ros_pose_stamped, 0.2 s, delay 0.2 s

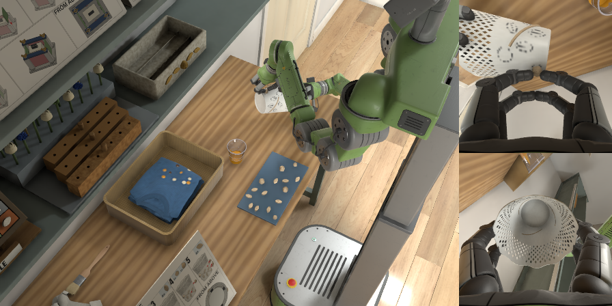R 437 -246 161, 57 81 14, -70 40 59, 112, tips 18 -65 147, 18 63 147, -18 64 147, -18 -62 147. L 509 -174 237, 27 -20 -94, 57 82 -2, 8, tips 18 14 132, 18 -11 132, -18 -6 129, -18 6 129. Base. Camera -22 1138 1606, 28 -55 -78, -87 -49 3
right_pose: {position: {x: 0.4371, y: -0.2463, z: 0.1610}, orientation: {x: -0.103, y: 0.648, z: 0.540, w: 0.526}}
right_gripper: {position: 0.1121}
right_thumb: {thumb_x: 0.0185, thumb_y: -0.0646, thumb_z: 0.1470}
right_index: {index_x: 0.0184, index_y: 0.0635, index_z: 0.1471}
right_middle: {middle_x: -0.0184, middle_y: 0.0636, middle_z: 0.1471}
right_ring: {ring_x: -0.0184, ring_y: -0.0625, ring_z: 0.1472}
left_pose: {position: {x: 0.5086, y: -0.1741, z: 0.2369}, orientation: {x: 0.290, y: 0.941, z: -0.059, w: 0.162}}
left_gripper: {position: 0.0084}
left_thumb: {thumb_x: 0.0184, thumb_y: 0.0136, thumb_z: 0.1319}
left_index: {index_x: 0.0184, index_y: -0.0108, index_z: 0.1320}
left_middle: {middle_x: -0.0184, middle_y: -0.0059, middle_z: 0.1291}
left_ring: {ring_x: -0.0184, ring_y: 0.0058, ring_z: 0.1292}
base: {forward: 0.0000, left: 0.0000, turn_left: 0.000}

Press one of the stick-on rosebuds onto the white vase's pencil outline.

right_pose: {position: {x: 0.4372, y: -0.2464, z: 0.1613}, orientation: {x: -0.103, y: 0.647, z: 0.541, w: 0.527}}
right_gripper: {position: 0.0970}
right_thumb: {thumb_x: 0.0183, thumb_y: -0.0357, thumb_z: 0.1500}
right_index: {index_x: 0.0194, index_y: 0.0198, index_z: 0.1482}
right_middle: {middle_x: -0.0174, middle_y: 0.0245, middle_z: 0.1482}
right_ring: {ring_x: -0.0174, ring_y: -0.0265, ring_z: 0.1482}
left_pose: {position: {x: 0.5092, y: -0.1746, z: 0.2311}, orientation: {x: 0.290, y: 0.942, z: -0.058, w: 0.161}}
left_gripper: {position: 0.0000}
left_thumb: {thumb_x: 0.0184, thumb_y: 0.0041, thumb_z: 0.1260}
left_index: {index_x: 0.0184, index_y: 0.0043, index_z: 0.1231}
left_middle: {middle_x: -0.0184, middle_y: 0.0034, middle_z: 0.1233}
left_ring: {ring_x: -0.0184, ring_y: -0.0035, ring_z: 0.1233}
base: {forward: -0.0001, left: 0.0000, turn_left: 0.000}
